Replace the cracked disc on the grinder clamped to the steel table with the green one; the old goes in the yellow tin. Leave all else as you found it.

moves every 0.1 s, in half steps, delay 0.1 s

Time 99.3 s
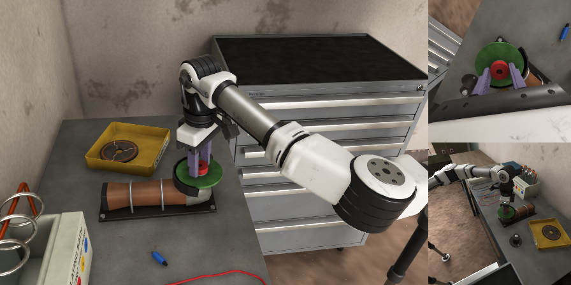C535 R496625408500600501447501415039e560582345

R500500500500488500500
R500500500498446501500
R500500500498408501500e497500504
R500500500500388500500
R500502500500384500500
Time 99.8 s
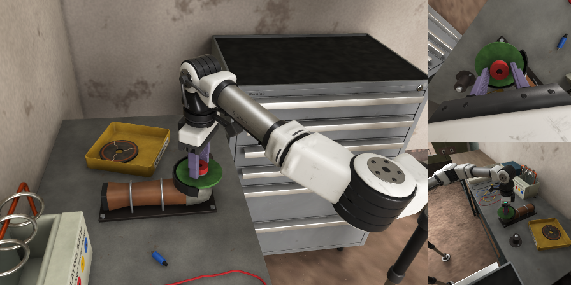C535 R496625408499600500472500404046e560582345

R499500498500384500500
R500500500500384500500
R500500500500384500500
R500500500500384500500
R500500500500384500500
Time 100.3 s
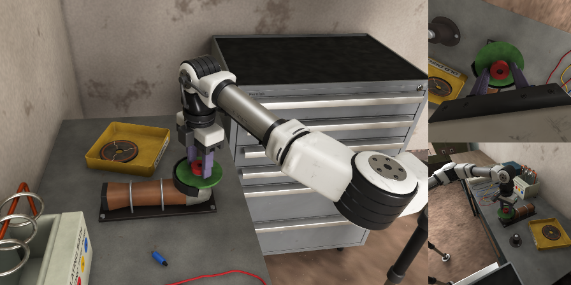C535 R496625408500600500569500428046e561580345

R500500500498382501500
R500500500498382501500
R501500502500384500500
R500502500500384500500e500498500
R500500500500384500500
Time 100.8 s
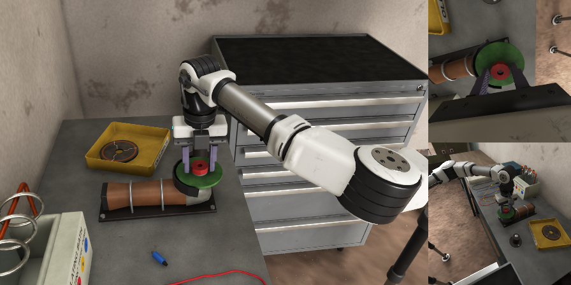C535 R496626408500600500597500523046e561577346

R500500500498384501500
R500500500498384501500
R500500500499384503500
R500500500501384502500
R500500500500384500500
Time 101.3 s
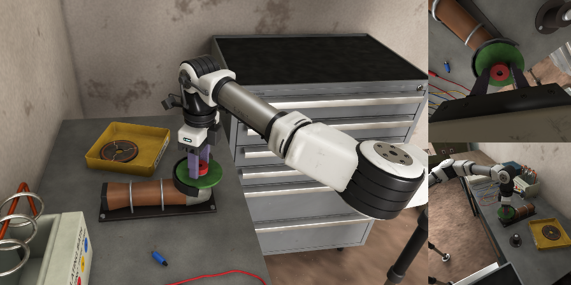C535 R496626408500600500529500596046e561575346

R500500500500384500500
R500500500500384500500
R500500500498384501500
R500500500498382501500
R500500500500384500500e501492502
